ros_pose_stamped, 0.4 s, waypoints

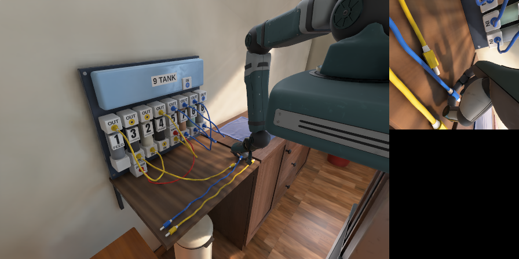R 391 -213 1, 0 -45 -90, 100 -1 0, 5, tips 17 32 106, 18 62 108, 6 44 74. Camera 13 476 550, 64 -62 -45, -70 -71 -2
pose: {position: {x: 0.3913, y: -0.2127, z: 0.0005}, orientation: {x: 0.692, y: 0.684, z: -0.163, w: 0.161}}
gripper: {position: 0.0053}
thumb: {thumb_x: 0.0172, thumb_y: 0.0322, thumb_z: 0.1064}
index: {index_x: 0.0179, index_y: 0.0616, index_z: 0.1078}
middle: {middle_x: 0.0061, middle_y: 0.0435, middle_z: 0.0738}

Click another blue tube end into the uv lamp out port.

pose: {position: {x: 0.3912, y: -0.2127, z: 0.0005}, orientation: {x: 0.693, y: 0.684, z: -0.164, w: 0.161}}
gripper: {position: 0.0027}
thumb: {thumb_x: 0.0182, thumb_y: 0.0339, thumb_z: 0.1049}
index: {index_x: 0.0189, index_y: 0.0571, index_z: 0.1058}
middle: {middle_x: 0.0061, middle_y: 0.0435, middle_z: 0.0713}
